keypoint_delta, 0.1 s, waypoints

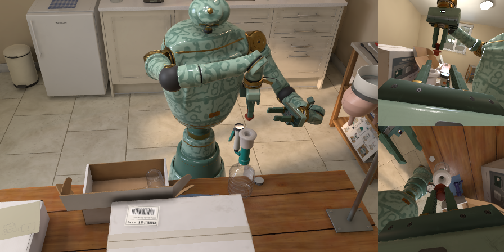R 243 834 1128, 4 100 1, -4 1 -100, 20. L 350 885 1182, -92 -24 -31, -32 0 95, 46. Base. Camera 1285, 1 63 78, 100 -1 0

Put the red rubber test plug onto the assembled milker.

R507534501490501493490499503 L500499499499501501499501501 B500500500
